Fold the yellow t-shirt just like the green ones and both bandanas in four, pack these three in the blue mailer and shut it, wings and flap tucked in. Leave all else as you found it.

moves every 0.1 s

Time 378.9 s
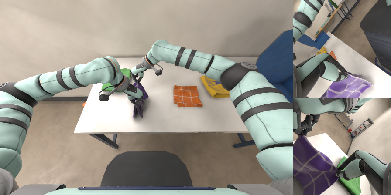C555 R489598350492600500400492500000t512531605i514542605m506538553e576555312 L490598315492600501400492503000t511467605i514458605m506462553e402562298 E500548

R486486499500500503500 L485486499
R488490498 L489490499500500502500
R494494498 L494494499
hold
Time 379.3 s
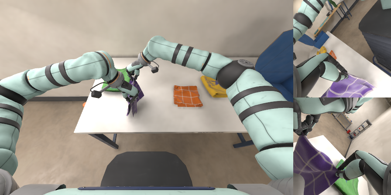C555 R485594350490599500401490500000t512531605i514542605m506538553e573553312 L485594315490599501401490503000t511467605i514458605m506462553e399558296 E500548

hold
hold
L501499499
hold
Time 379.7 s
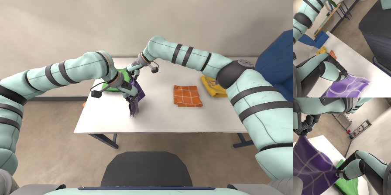C555 R485594350490599500401490500000t512531605i514542605m506538553e573553312 L485594315490599500401490503000t511467605i514458605m506462553e398558296 E500548

L501499499
hold
hold
hold
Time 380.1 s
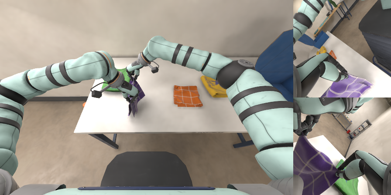C555 R485594350490599500401490500000t512531605i514542605m506538553e573553312 L486594315490599500401490503000t511467605i514458605m506462553e399558296 E500548

hold
hold
hold
hold
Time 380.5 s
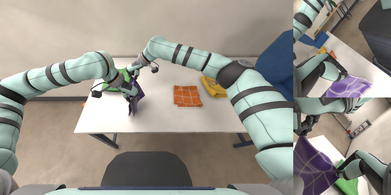C555 R485594350490599500401490500000t512531605i514542605m506538553e573553312 L486594315490599500401490503000t511467605i514458605m506462553e399558296 E500548

R501499499 L502499499
R504504499500500501500 L505504499500500501500
R509510499500500502500 L509511499500500502500
R517515499500500503500 L517515499500500503500
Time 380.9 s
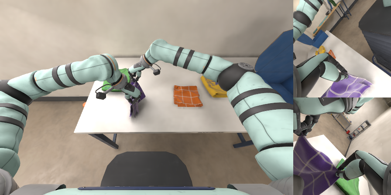C555 R487598350488599500401488500000t512531605i514542605m506538553e575555312 L488598315488599500401488503000t511467605i514458605m506462553e401559297 E500548

R525518499500500505500 L524517498500500503500e525515512
R531515499500500506500 L530515499501500503500
R534512499500500506500 L533512499501500503500
R533511498500500506500e527515487 L533511498501500503500
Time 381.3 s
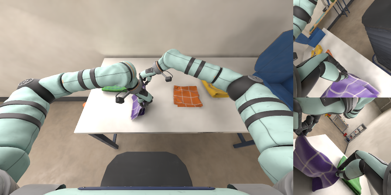C555 R500605351479598500402479500000t511531605i514542605m506538553e586564307 L501605315483598500402483503000t511467605i514458605m506462553e413564304 E500548

R531511498500500505500 L531510498501500503500
R524509499500500503500 L524508499501500502500
R516506499500500502500 L516505499500500501500
R508503499 L507502499
